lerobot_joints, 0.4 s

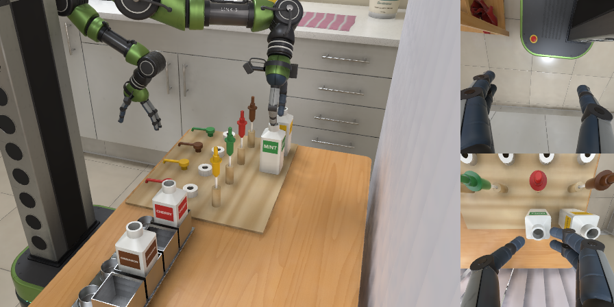R joints -23 46 41 -38 -99 -74, 670 -39 929, 0 0 -100, -9 100 0, 39, tips 0 -29 145, 12 28 146, -12 27 146. L joints 1 -33 96 0 -103 -1, 122 222 696, 0 0 -100, -100 0 0, 126, tips 0 75 145, 12 -74 147, -12 -74 147. Torso joints 702. Base. Camera 871 -1015 1394, -27 82 -50, 95 31 1
{"right_j1.pos": -23.4, "right_j2.pos": 45.6, "right_j3.pos": 41.5, "right_j4.pos": -38.3, "right_j5.pos": -99.2, "right_j6.pos": -73.9, "right_grip.pos": 31, "right_thumb_x.pos": 0.0, "right_thumb_y.pos": -28.7, "right_thumb_z.pos": 145.1, "right_index_x.pos": 11.5, "right_index_y.pos": 28.0, "right_index_z.pos": 146.3, "right_middle_x.pos": -11.5, "right_middle_y.pos": 27.5, "right_middle_z.pos": 146.3, "left_j1.pos": 0.6, "left_j2.pos": -33.4, "left_j3.pos": 96.1, "left_j4.pos": -0.4, "left_j5.pos": -102.7, "left_j6.pos": -0.5, "left_grip.pos": 100, "left_thumb_x.pos": 0.0, "left_thumb_y.pos": 75.2, "left_thumb_z.pos": 145.4, "left_index_x.pos": 11.5, "left_index_y.pos": -74.1, "left_index_z.pos": 146.5, "left_middle_x.pos": -11.5, "left_middle_y.pos": -74.1, "left_middle_z.pos": 146.5, "t1.pos": 702.2, "forward.pos": 0.0, "left.pos": 0.0, "turn_left.pos": 0.0}

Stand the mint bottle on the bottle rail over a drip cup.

{"right_j1.pos": -23.4, "right_j2.pos": 47.7, "right_j3.pos": 32.8, "right_j4.pos": -37.7, "right_j5.pos": -94.3, "right_j6.pos": -69.5, "right_grip.pos": 31, "right_thumb_x.pos": 0.0, "right_thumb_y.pos": -28.8, "right_thumb_z.pos": 145.1, "right_index_x.pos": 11.5, "right_index_y.pos": 28.1, "right_index_z.pos": 146.2, "right_middle_x.pos": -11.5, "right_middle_y.pos": 27.6, "right_middle_z.pos": 146.3, "left_j1.pos": 0.6, "left_j2.pos": -33.4, "left_j3.pos": 96.1, "left_j4.pos": -0.4, "left_j5.pos": -102.7, "left_j6.pos": -0.5, "left_grip.pos": 100, "left_thumb_x.pos": 0.0, "left_thumb_y.pos": 75.2, "left_thumb_z.pos": 145.4, "left_index_x.pos": 11.5, "left_index_y.pos": -74.1, "left_index_z.pos": 146.5, "left_middle_x.pos": -11.5, "left_middle_y.pos": -74.1, "left_middle_z.pos": 146.5, "t1.pos": 702.2, "forward.pos": 0.1, "left.pos": 0.0, "turn_left.pos": 0.0}
